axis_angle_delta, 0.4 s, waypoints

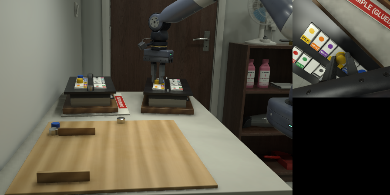R 491 -350 98, 1 0 -100, 77 -63 0, 22. Base. Camera 664 823 308, -11 -97 -23, -99 10 2

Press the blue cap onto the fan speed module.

position: 0.1 0.1 0.1; rotation: 0.79 0.61 -0.10 0.3; gripper: 3.7
base: 0.0 0.0 0.0
